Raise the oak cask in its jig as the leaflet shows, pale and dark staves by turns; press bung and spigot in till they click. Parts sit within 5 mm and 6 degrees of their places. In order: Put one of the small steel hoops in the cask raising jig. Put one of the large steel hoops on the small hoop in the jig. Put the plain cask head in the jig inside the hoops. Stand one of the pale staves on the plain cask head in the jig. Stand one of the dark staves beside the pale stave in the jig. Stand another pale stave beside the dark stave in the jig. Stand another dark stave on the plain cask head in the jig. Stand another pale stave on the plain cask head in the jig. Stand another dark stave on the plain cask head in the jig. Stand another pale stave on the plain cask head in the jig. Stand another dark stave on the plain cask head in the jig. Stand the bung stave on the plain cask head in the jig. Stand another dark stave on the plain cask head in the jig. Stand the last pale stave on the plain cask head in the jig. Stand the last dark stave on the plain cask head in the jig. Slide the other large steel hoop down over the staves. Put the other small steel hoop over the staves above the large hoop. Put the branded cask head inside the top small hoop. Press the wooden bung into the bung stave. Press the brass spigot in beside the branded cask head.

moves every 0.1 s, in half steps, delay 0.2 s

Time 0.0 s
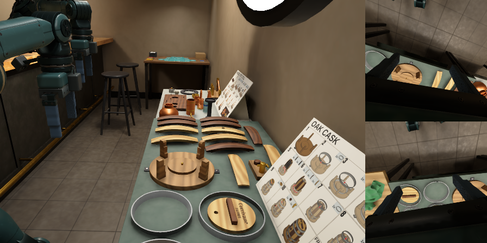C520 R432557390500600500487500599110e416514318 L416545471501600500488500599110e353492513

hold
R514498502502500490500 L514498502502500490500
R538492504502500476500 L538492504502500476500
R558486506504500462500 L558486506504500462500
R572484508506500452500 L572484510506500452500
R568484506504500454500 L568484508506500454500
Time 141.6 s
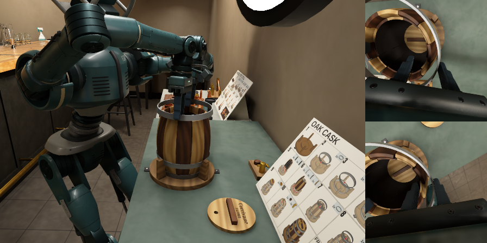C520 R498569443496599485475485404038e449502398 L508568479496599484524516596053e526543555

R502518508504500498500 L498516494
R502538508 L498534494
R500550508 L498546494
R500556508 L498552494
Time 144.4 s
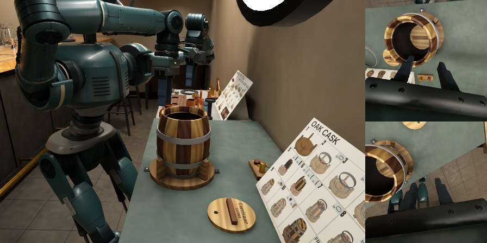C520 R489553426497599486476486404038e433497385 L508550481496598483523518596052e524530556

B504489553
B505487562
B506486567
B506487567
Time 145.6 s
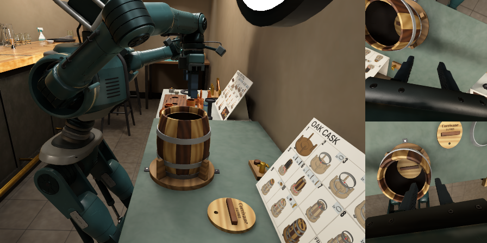C520 R509553448502599486514486402038e472497389 L505550506503598482485518597052e492530582

hold
R502504494500500500480
R510522468504496502500
R518542436510492504500
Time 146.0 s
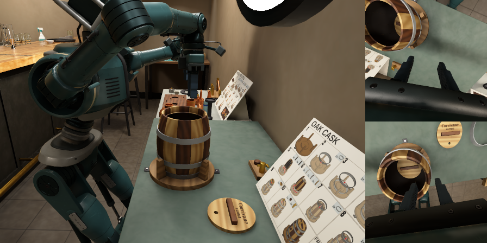C520 R509553448502599486514486402038e472497389 L505550506503598482486518597052e492530582

R526556412512488504500
R529564402514486504500
R529566400514486504500
R531566400514488504500e466554440
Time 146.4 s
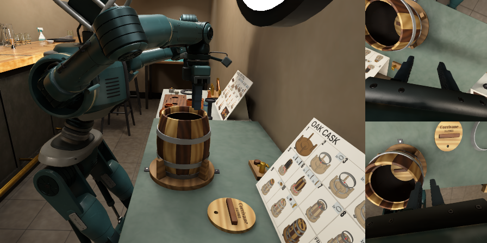C520 R513563433500600493521494403018e468509373 L505550506503598482486518597052e492530582

R531566398514488504500e470550452
R529564400514486504500e474550460
R529566400514486504500e478548468
R529566398514486504500
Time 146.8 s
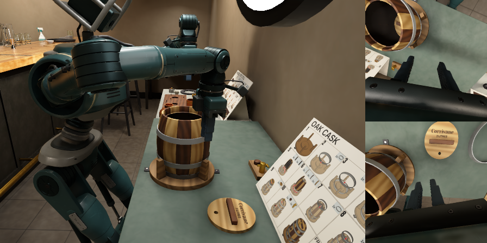C520 R520578411496600505531506405018e461521362 L505550506503598482486518597052e492530582

R531564398514486504500
R531564400514486504500
R531564400512486504500
R529564402512486504500
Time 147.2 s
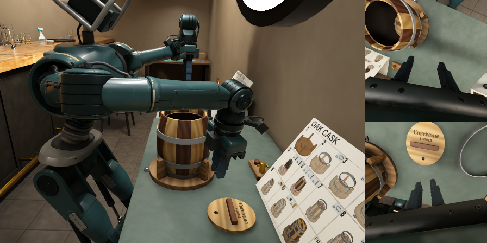C520 R527592388491598515540518410018e460531358 L505550506503598482486518597052e492530582

R524554418512488502500
R520542436510490502500
R512522466
R506506492
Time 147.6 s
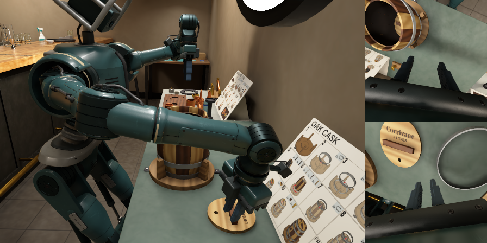C520 R532605368486596524547527416018e467540363 L505550506503598482486518597052e492530582

R502498500
hold
R500504500
R498532504
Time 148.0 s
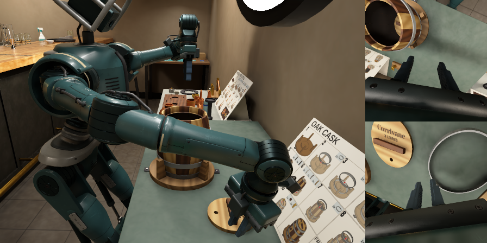C520 R533607365485596524549528417018e468540364 L505550506503598482486518597052e492530582

R496560506
R496568506
R496562508
R496554510
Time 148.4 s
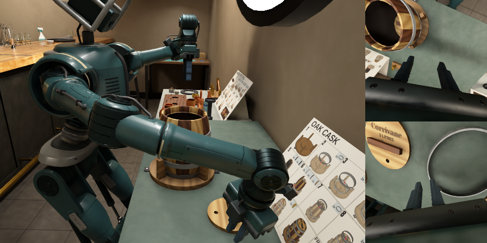C520 R533616366485596524549528417018e469545364 L505550506503598482486518597052e492530582

R496544510
R496528508
R498512504500500498482
hold
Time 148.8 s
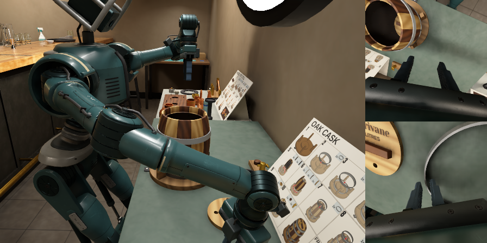C520 R532627368485596524549528417018e469550365 L505550506503598482486518597052e492530582

R500500500
hold
R500494500
R500466500e498474494
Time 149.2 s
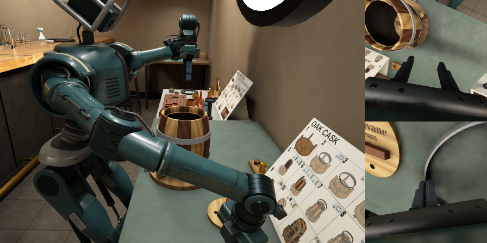C520 R531627368486596524549528417003e469550365 L505550506503598482486518597052e492530582

R498432504498498500500
R488414522498492500500
R476412544498486500500
R466416568500478500500
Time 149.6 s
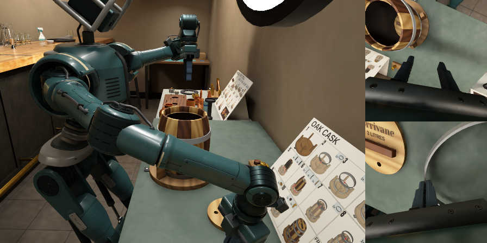C520 R530616370485596523551528418003e466542362 L505550506502598482486518597052e492530582

R458422584500472500500
R454424590498468500500
R452426592498468500500
R452426592500470498500
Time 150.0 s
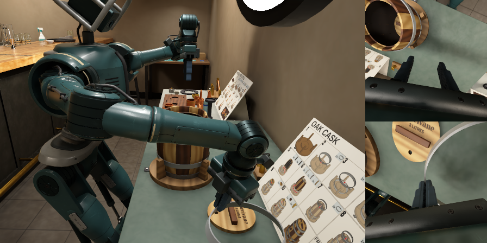C520 R521598387481596519566527430003e460533358 L505550506502598482486518597052e492530582

R452424592500470498500
R454424590498468500500e508460514
R453422594498468500500e518456522
R454424592500470500500e522456528
